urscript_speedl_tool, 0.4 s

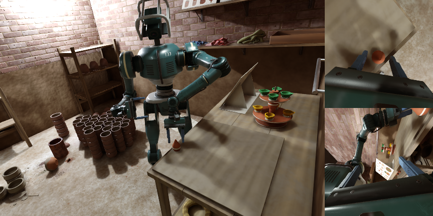R -177 471 1033, 97 -11 -20, 3 93 -35, 110. L -1 579 795, -4 92 -38, -100 -1 9, 63. Base. Camera 655, -6 43 90, 99 13 0

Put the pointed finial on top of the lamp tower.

speedl(in_tool([0.000, 0.000, 0.000, 0.00, 0.00, 0.00]), a=5) # right
rq_move(0) # right
speedl(in_tool([-0.029, -0.001, 0.072, 0.00, 0.00, 0.00]), a=5) # left
rq_move(109) # left
set_base([0.000, 0.000, 0.000])
